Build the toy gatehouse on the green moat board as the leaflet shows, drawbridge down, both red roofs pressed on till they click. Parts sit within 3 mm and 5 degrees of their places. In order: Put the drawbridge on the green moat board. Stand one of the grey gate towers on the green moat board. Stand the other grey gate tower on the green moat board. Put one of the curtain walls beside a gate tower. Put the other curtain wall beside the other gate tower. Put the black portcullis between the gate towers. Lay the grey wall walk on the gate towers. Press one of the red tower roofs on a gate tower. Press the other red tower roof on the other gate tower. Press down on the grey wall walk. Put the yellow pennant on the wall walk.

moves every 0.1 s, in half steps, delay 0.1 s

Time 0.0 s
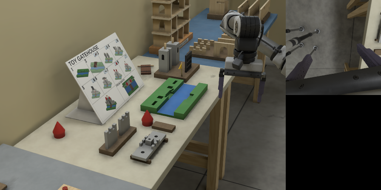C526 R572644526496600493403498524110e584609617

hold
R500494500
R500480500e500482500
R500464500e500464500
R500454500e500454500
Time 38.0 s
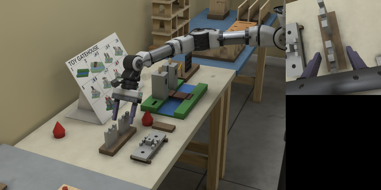C526 R473694574479588456410501544062e556638657

hold
hold
R504504499500500500460
R506508499500500500460
R504508499502500500460
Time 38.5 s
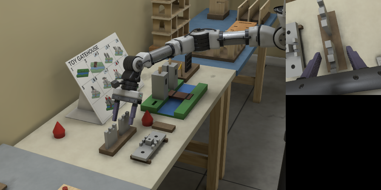C526 R474695574479587456410501544062e557638657

hold
R500500500500500500460
R500500500500500500468
hold
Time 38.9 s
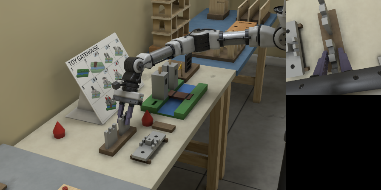C526 R474696574479588457410501544025e557638657

hold
hold
hold
hold
R500496500
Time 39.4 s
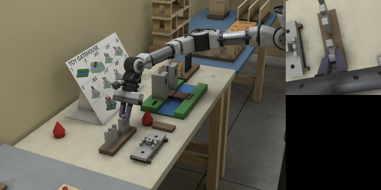C526 R474696574479588457410501544011e557638657

R500482500
R506466497
R529460490
R558460479
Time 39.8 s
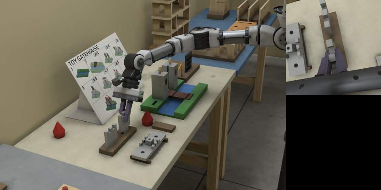C526 R474692574479588457410500545011e557636658

R582466481
R599472489
R608476506
R608478520
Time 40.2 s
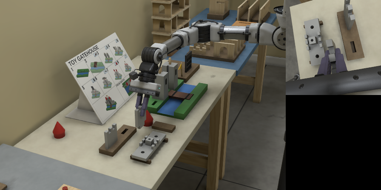C526 R494684570478588457411500545011e560631668

R603482537e539490573
R599486552e548496578
R593488565502498498500e557494582
R588490572e562498578
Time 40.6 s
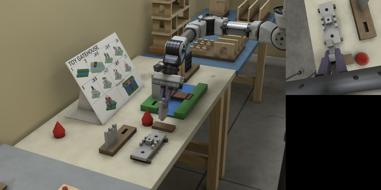C526 R513680578478587456411500545011e568629684

R581494579e573498582
R574496586e583500580
R569500593
R563498596
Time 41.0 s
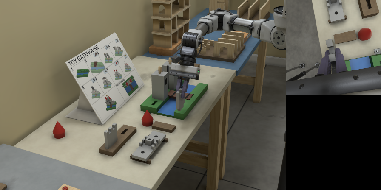C526 R531678594479588456410501544011e584628701

R557502598
R552502601
R544504605
R541504607
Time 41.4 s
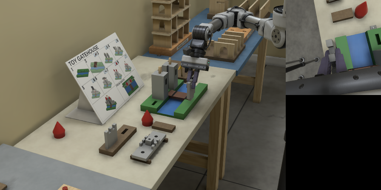C526 R544678618479587456410501544011e607630716

R535506608502500498500
R529506609
R521508610
R513508613
